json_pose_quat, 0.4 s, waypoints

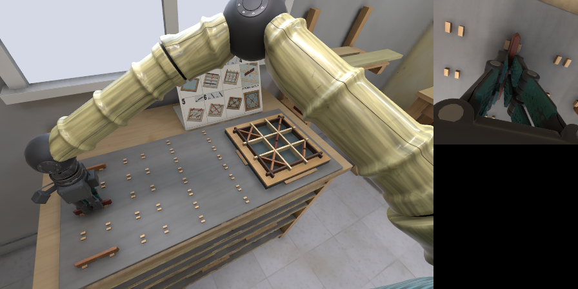R 686 242 39, 0 0 -100, 99 -14 0, 7. Base. Camera 268 131 621, 54 -43 -72, -55 -83 8
{"arm": {"position": [0.686, 0.242, 0.039], "rotation": [0.000, 0.755, 0.656, 0.002], "gripper": 0.007}, "base": [0.000, 0.000, 0.000]}

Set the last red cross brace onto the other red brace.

{"arm": {"position": [0.684, 0.238, 0.085], "rotation": [0.000, 0.757, 0.653, 0.002], "gripper": 0.000}}
